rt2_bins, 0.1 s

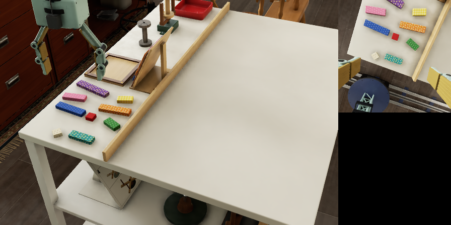R 685 -135 1034, -1 0 -100, 12 -99 0, 152. Base. Camera -192 -751 1716, 73 27 -63, 33 -94 -2

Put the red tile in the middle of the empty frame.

0 132 130 121 128 128 141 93 128 128 128
